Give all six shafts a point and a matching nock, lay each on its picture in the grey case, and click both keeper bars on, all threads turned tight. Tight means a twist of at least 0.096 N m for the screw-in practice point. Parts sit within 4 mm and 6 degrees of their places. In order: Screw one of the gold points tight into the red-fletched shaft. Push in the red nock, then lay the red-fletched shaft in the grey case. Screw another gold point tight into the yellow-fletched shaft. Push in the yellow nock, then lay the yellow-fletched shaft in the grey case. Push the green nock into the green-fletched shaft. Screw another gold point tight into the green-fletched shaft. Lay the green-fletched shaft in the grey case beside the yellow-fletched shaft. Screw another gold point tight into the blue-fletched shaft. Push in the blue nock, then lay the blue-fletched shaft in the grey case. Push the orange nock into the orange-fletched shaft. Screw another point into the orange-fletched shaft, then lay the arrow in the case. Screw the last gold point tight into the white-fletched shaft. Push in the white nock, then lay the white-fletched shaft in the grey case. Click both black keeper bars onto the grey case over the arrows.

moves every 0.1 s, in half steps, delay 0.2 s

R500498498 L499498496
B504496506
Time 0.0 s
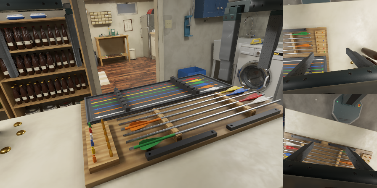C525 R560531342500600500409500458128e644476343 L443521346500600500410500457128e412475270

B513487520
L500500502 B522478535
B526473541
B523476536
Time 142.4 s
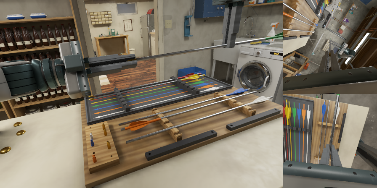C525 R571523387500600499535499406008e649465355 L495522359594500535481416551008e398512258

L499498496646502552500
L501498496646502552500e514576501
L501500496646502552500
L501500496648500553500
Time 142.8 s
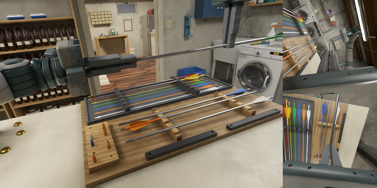C525 R571523387500600499535499406008e649465355 L495522359594500535512406469008e399524257

L499498496648500553500e523570508
L499498498648500553500
L499496498647500555500
L500498498640500551500
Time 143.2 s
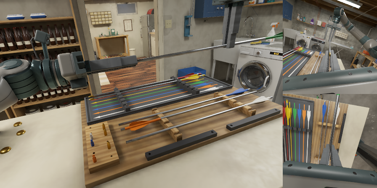C525 R571523387501600500534499406008e649464355 L495522359594500534532467412008e402537257

L499498498610500539500
L499500496572500526500
L499498496538502513500
hold
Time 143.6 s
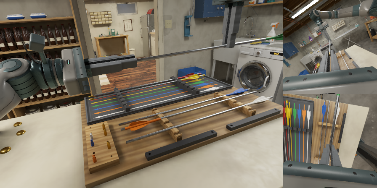C525 R571523387501600500534499406008e649464355 L495522359594500535531542415007e406547258

hold
hold
hold
hold
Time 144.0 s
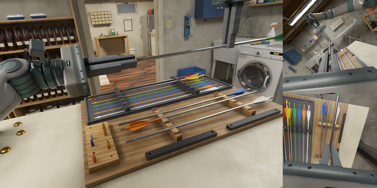C525 R571523387501600499534499406008e649464355 L495522359594500534529553420008e407550259

hold
hold
L499496494
hold
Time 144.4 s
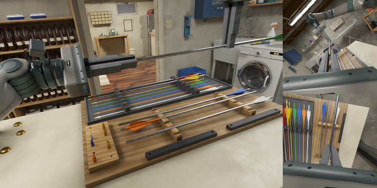C525 R571523387501600499534499406008e649464355 L495522359594500534529553420008e408550259

hold
L499498496
hold
hold
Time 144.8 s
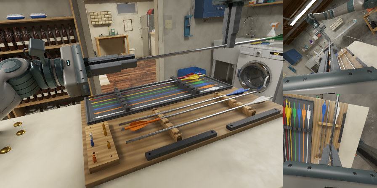C525 R571523387500600499534499406008e649464355 L495522359594500534529553420008e407549259

L499498496500500500512
hold
hold
hold
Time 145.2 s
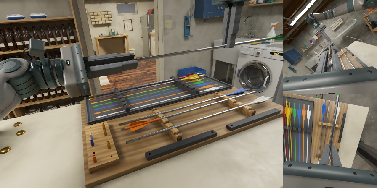C525 R571523387501600499534499406008e649464355 L495522359594500534529552420020e407549259

R500496498 L495498495
R506496499 L487498493
R507498506 L474502489493500502504e486484488
R507502514 L462508489482498506500e476466482
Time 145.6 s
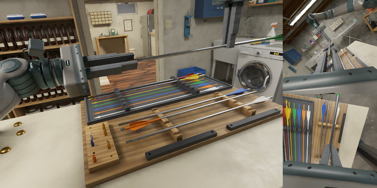C525 R571523387501600499534499406008e649464355 L495522358594500534529552420020e407549259

R493510529502500500500 L452520492460494511500e464434481
R472520549504500501500 L449536498434490519500
R447530565 L448550504411484526500
R427540581506500501500 L449560508398476531500
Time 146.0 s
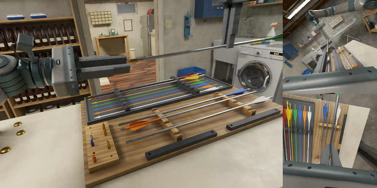C525 R572524390500600499534499406008e649465355 L489524357593509535529542414024e404545256

R413546588 L450566510393466533500
R408552589507500504500 L450568510394456536500
R406556588507500504500 L451570508398446539500
R406560588507500504500 L453572509403438542500
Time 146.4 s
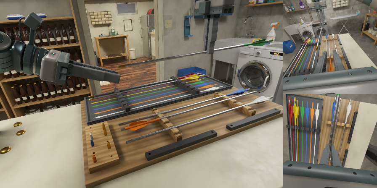C525 R560531404501600501534500406008e637465362 L481534359584543532538495408024e398522257

R406562588507500504500 L454574511409430544500
R407566586507500504500e381532541 L453576513416422547500e561374571
R409570585508500502500e380538536 L455578514424416549500e576382578
R411572585508498502500e376548534 L456578512434412552500e590394586
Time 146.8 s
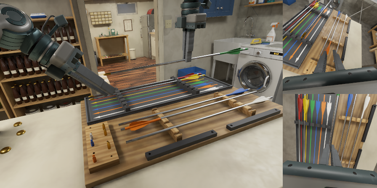C525 R544541419499600503534503406008e620468370 L474547361560576524571463440024e402500264

R412574583508498502500e375560529 L458578512442410554500
R414578582507500504500e374570525 L462576511451410556500
R420578573 L469564511463420551500
R431578563505500503500 L477550509475436541500
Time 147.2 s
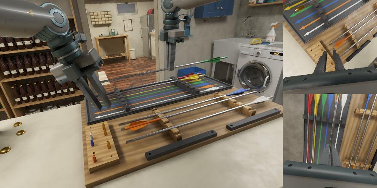C525 R530554433498600506534506406008e600475375 L467560364526596511596474496024e415482276

R445576548 L484532504485458529500
R461572532506500501500 L492516498492476517500
R477566517
R490558506
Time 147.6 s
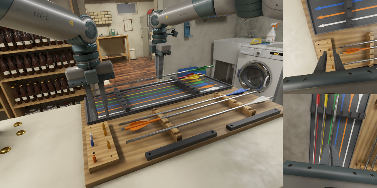C525 R519567444497600507534508406008e582486378 L463569366502600501595498532024e430475288

R496550499501500502500
R501542496 L500498498
R501532496
R501524496
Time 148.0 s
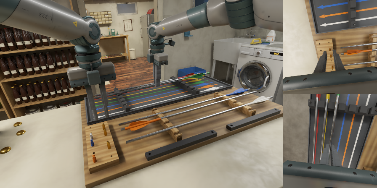C525 R517577446497600509534510406008e578493378 L463569366500600500594500535024e432475290

R499516496
R499512498
R499506498
hold
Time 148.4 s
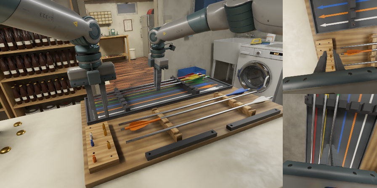C525 R517582445496600509534510406008e578496379 L463569366500600500594500535024e432475290

hold
hold
hold
L500500500
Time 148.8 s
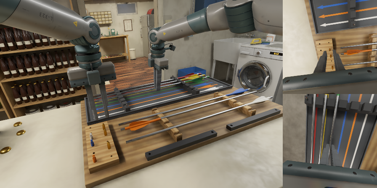C525 R517582445496600509534510406008e578497379 L463569366500600500594500535024e432475290

hold
hold
hold
R500498498
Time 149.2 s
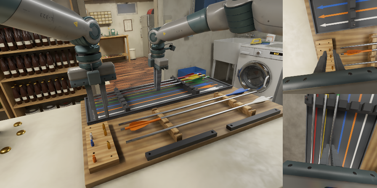C525 R517582445496600509534510406008e578497379 L463569366500600500594500535024e432475290

hold
hold
hold
R501498496
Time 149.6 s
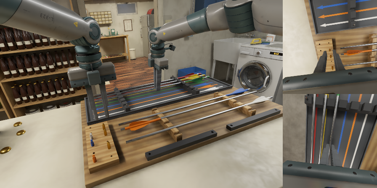C525 R517582445496600509534509406008e578497379 L463569366500600500594500535024e432475290

hold
hold
hold
hold
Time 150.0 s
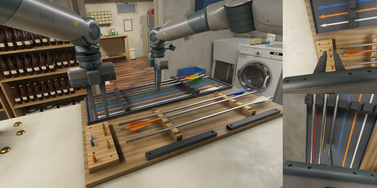C525 R517582445496600509534510406008e578496379 L463569366500600500594500535024e432475290

hold
hold
hold
hold
